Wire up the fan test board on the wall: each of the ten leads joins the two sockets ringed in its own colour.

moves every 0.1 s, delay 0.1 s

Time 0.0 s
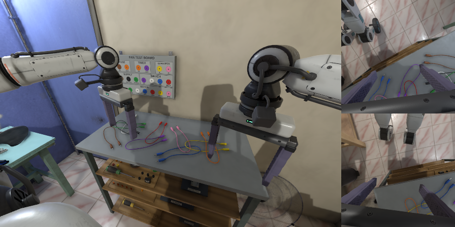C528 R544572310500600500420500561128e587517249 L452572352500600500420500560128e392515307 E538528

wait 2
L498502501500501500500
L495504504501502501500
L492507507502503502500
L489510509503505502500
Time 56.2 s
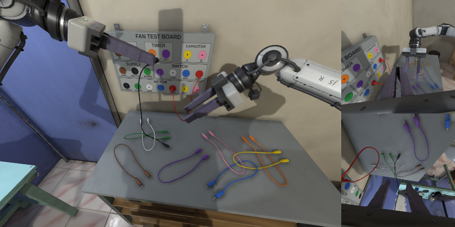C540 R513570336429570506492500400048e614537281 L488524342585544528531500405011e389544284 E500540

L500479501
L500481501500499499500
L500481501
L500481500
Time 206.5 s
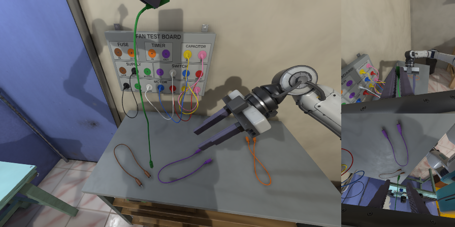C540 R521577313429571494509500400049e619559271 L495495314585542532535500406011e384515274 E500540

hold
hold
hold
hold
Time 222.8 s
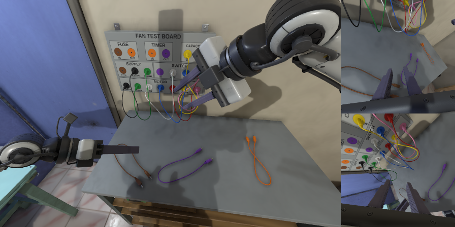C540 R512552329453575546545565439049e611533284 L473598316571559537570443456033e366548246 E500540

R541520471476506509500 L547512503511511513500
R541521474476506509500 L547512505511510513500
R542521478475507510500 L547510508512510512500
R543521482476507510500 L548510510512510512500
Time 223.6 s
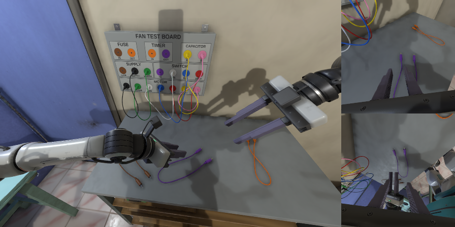C540 R549571313435576501515515402049e633542253 L514607324559570540564489424033e400564286 E500540

R526515499486505506500 L527504508506505506500
R518510500490503504500 L519502505505504504500
R511507500494501502500 L511502503503502502500
R504503500498500500500
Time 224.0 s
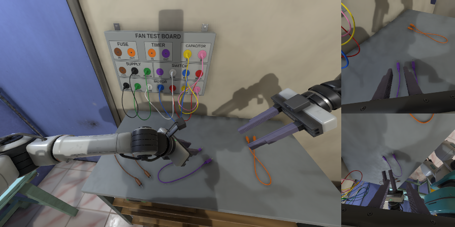C540 R557576313429570493510501400049e633543250 L523608327557571542559499419033e409564291 E500540

L500500500500500500500
hold
hold
L505507503
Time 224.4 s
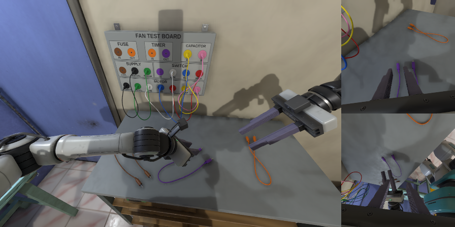C540 R558576313429570493510500400049e634543250 L523609327557571542559500419033e410564291 E500540

L510514507
L514521511
L515524513
L513521510
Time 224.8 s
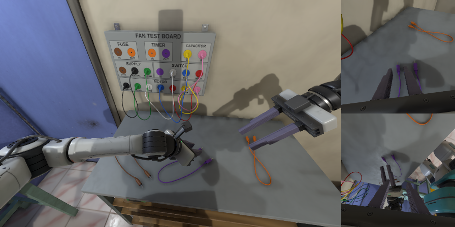C540 R558576313430571493510500400049e634543250 L529617331557571541559499419033e416569292 E500540

L510515507
L506508503
L501503501
hold
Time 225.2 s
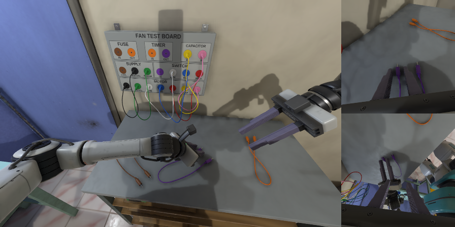C540 R558576313430571493510500400049e634543250 L532621333557571542559500419033e419571292 E500540

L500501501500500500467
hold
hold
hold
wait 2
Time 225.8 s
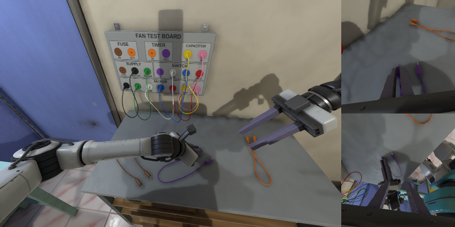C540 R558576313430571493510500400049e634543250 L532621334557571542559500419011e419571292 E500540

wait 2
L500493499e499493503
L500484499
L500471499
L499461497500499499500
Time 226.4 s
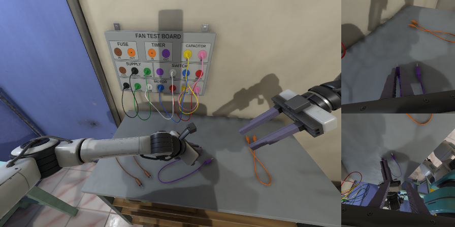C540 R558576313430571493510500400049e634543250 L532617333557571542559500419011e419567293 E500540

L498453489499499496500
L498447482498499493500e488482503
L498445475497498491500e486482502
L497446472496498489500
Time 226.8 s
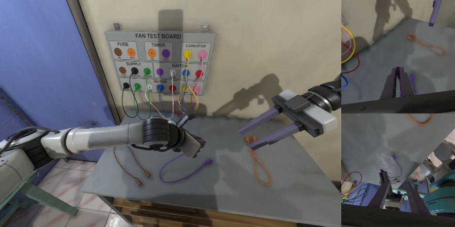C540 R558576313429571493510500400049e634543250 L531595327562567542561494421011e414559295 E500540

L497445472496498488500
L497444475496498487500
L497443479496498487500
L497441484496498486500e491486500
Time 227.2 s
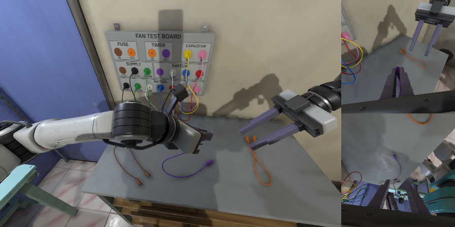C540 R558576313429571493510500400049e634543250 L529570315572557540560477424011e409555294 E500540

L498440490496498486500e493483501
L499439497495498485500e496486501
Re501496499 L499441505495498486500e498488501
L499444511496498487500e501489502
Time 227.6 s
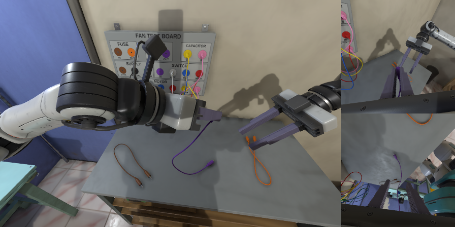C540 R558576313429571493510500400049e634543250 L528543312581543539556460428011e407548295 E500540

L500451513497498489500e501488502
L500460514497498491500
L500469511498498494500
L500476507499499497500
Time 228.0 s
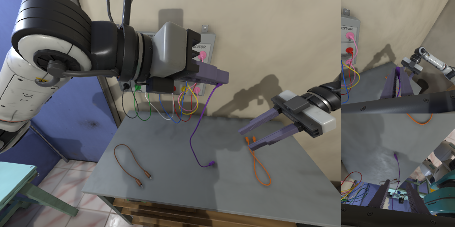C540 R558577313430571493510500400049e634543250 L528524318586533540551448432011e409544296 E500540

L501479504500500498500
L501481502
L500482501500499499500
L500482501
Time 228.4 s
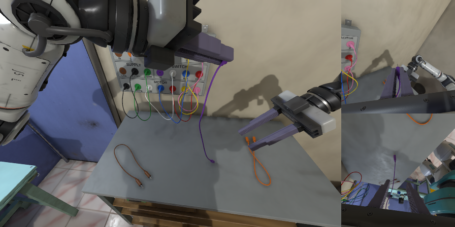C540 R558577313430571493510500400049e634543250 L528516319587531540550446432011e410541297 E500540

L500481501
L500479501
L500475500
L500471500
